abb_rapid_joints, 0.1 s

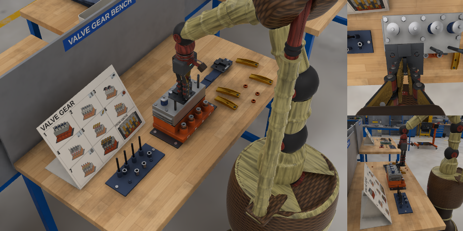R joints -2 1 18 113 0 49 -7, 484 20 235, 0 0 -100, 16 -99 0, 7. Torso joints 181. Base. Camera -424 941 1451, 50 -47 -72, -70 -71 -2
MoveAbsJ [-2.5,0.6,17.5,113.0,0.0,48.5,-6.9], vmax, fine, tool0;
g_MoveTo 7.5;
Set_torso [181.0];
Set_base [0.0,0.0,0.0];

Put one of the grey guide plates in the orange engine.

MoveAbsJ [-2.5,0.7,17.8,113.1,0.0,47.9,-6.9], vmax, fine, tool0;
g_MoveTo 0.0;
Set_base [0.2,-0.2,0.0];
